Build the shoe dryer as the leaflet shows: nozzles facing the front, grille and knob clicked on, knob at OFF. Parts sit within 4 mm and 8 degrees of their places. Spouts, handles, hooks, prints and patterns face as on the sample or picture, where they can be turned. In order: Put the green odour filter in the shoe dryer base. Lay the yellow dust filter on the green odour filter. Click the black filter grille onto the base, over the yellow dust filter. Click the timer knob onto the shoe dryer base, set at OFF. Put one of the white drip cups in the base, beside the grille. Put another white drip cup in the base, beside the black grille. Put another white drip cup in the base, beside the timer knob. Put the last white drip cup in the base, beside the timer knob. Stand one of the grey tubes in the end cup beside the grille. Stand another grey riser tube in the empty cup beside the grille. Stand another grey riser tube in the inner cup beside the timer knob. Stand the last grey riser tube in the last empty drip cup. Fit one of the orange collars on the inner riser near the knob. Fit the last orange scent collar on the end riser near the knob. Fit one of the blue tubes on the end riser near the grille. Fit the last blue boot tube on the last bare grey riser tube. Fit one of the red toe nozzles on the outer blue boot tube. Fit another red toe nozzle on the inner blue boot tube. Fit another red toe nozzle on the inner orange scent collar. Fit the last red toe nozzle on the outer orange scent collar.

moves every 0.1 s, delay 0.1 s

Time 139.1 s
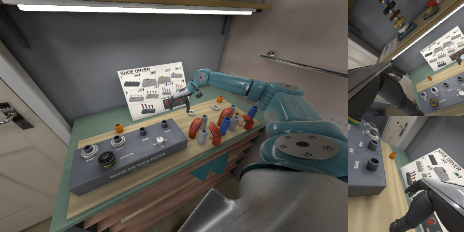C540 R512598387500600500406500535084t515497624i522596626m504596626e587548332 L461484302500600500567500426096t515512623i521394624m504394625e449479233

R536515529500503500500
R530513525500503500500
R524511520
R517508515501501499500
R512505510500501499500
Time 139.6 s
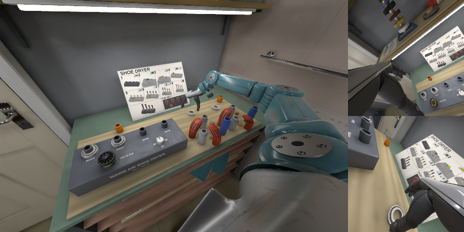C540 R528605400499600500408500539084t515497624i522596626m504596626e586550332 L461484302500600500567500426096t515512623i521394624m504394625e449479233

hold
R501501501
R500500500
hold
R500501500t500505501i500498500m501498500
R500507500t500507501i500496500m501496500
R500513500i500496500
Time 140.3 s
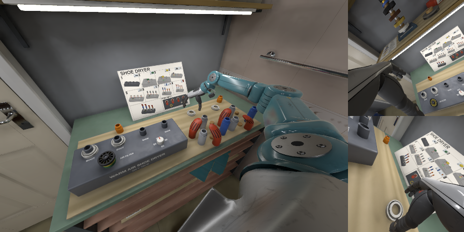C540 R529606401500600500408500539081t515499624i522595626m504595626e586551332 L461484302500600500567500426096t515512623i521394624m504394625e449479233

R500518500t500504500i500496500m500496500
R500519500t500503500i500496500m500495500
R500515500i500496500
R500509500t500503500i500496500m500495500e499500500
R500505500i500495500m500495500e499498501
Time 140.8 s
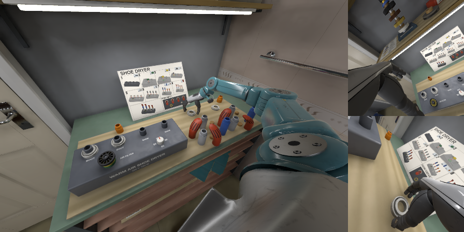C540 R529614401500600500408500539069t515505625i521589626m504589626e585553332 L461484302500600500567500426096t515512623i521394624m504394625e449479233

Rt500503500i500495500m500495500
Rt500503500i500495500m500495500
Ri500495500m500495500
Rt500503500i500495500m500495500
Rt500503500i500495500m500494500
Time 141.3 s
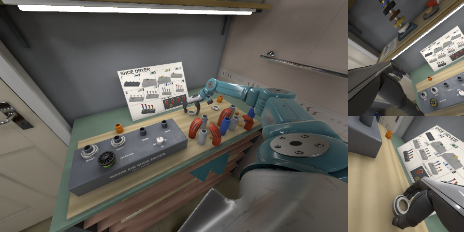C540 R529615401500600500408500539058t516509625i521582626m505582626e584553332 L461484302500600500567500426096t515512623i521394624m504394625e449479233

Rt500503500i500495500m500494500
Rt500499500i500495500m500494500
Rt500502500i500499500m500499500
Rt500507500i500498500m500499499
hold
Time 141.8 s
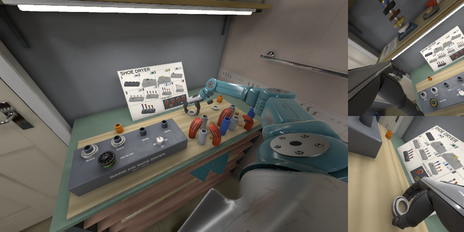C540 R529615401500600500408500539053t516509625i521577626m505576626e584553332 L461484302500600500567500426096t515512623i521394624m504394625e449479233

Rt500508499i500497499m500498499
R500499500i499496499m500497499
R499492499m500496499
R497483497
R491474492
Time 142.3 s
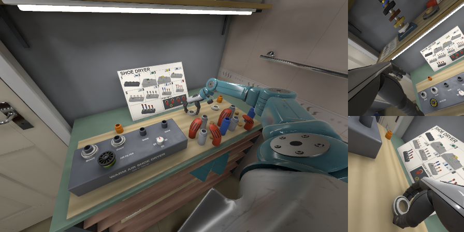C540 R529614401500600500408500539051t515511624i521577625m504577625e585552332 L461484302500600500567500426096t515512623i521394624m504394625e449479232

R483469485
R475470477
R469474470
R465478467
R464481466
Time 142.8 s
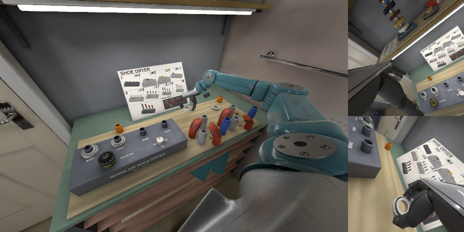C540 R519599391500600500408500539051t515511624i521577625m504577625e589547331 L461484302500600500567500426096t515512623i521394624m504394625e449479233

R463483466
R463483466
R463483466
R463483465
R463483465e480501511
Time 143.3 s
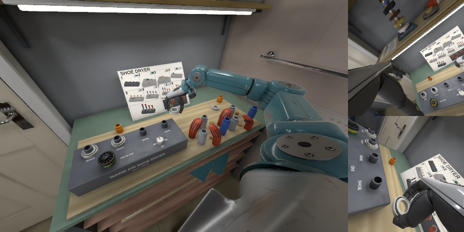C540 R497589371500600500408500539051t515511624i521577625m504577625e583548334 L461484302500600500567500426096t515512623i521394624m504394625e449479233

R463483466
R463483466
R463484466
R465485467
R468487469
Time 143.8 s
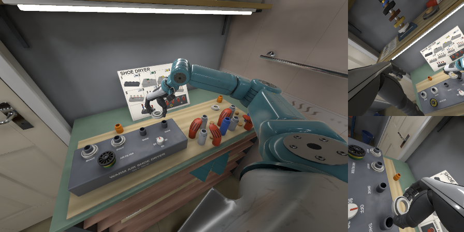C540 R479580354500600500408500539051t515511624i521577625m504577625e571549339 L461484302500600500567500426096t515512623i521394624m504394625e449479233

R473493474
R478498480
R486504487
R493506493
R497505498
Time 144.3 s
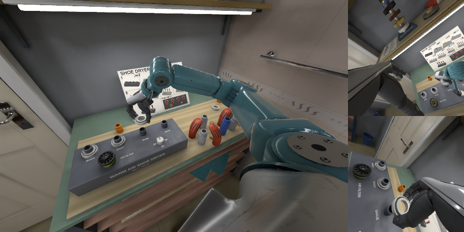C540 R465578341500600500408500539051t515511624i521577625m504577625e557551342 L461484302500600500567500426096t515512623i521394624m504394625e449479233

hold
hold
hold
R500507500
R499514500
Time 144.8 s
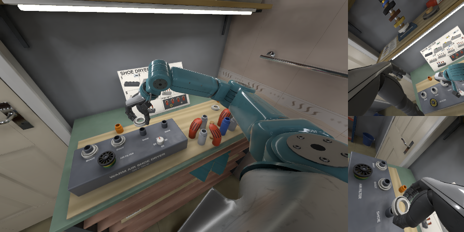C540 R465579341500600500408500539051t515511624i521577625m504577625e556551342 L461484302500600500567500426096t515512623i521394624m504394625e449479233

R499518500
R499518499
R500515499e504503499
R500511500t499506500i501496500
R500507501500500501500
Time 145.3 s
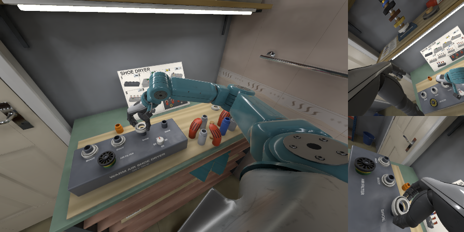C540 R464588341500600500408500539051t515511624i521577625m504577625e557554342 L461484302500600500567500426096t515512623i521394624m504394625e449479233

R500507500
R500508500
R500509500
R500510500
R500510500
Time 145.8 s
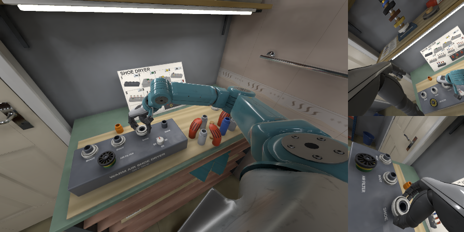C540 R464592341499600500408499539051t514510624i522576625m504576625e558556341 L461484302500600500567500426096t515512623i521394624m504394625e449479233

R500510500t501507500m500497500
R501510500
R500507500
R500504500
hold
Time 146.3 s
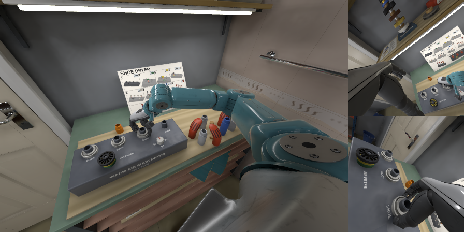C540 R464597341499600500408499539051t515510624i522576626m504577626e559558341 L461484302500600500567500426096t515512623i521394624m504394625e449479232

hold
R500499500t501505500i499498500m500498500
R500498500t500502500i500499500m500499500
Rt500499500i500501500m500501500
R500498500t500499500m500501500
R500492500t500498500i500502500m500502500
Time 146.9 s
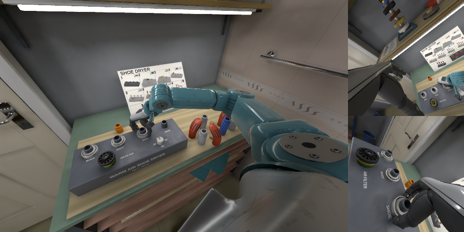C540 R464597341499600500408499539053t515510624i522577626m504577626e559558341 L461484302500600500567500426096t515512623i521394624m504394625e449479233

R500484500t500497500i500503500m500503500
R500472500t500494500i500507500m500507500
R502462501t500490500i500513500m500513500
R509456506500502499500t500488500i500515500m500516499
R519457513500504499500t500492500
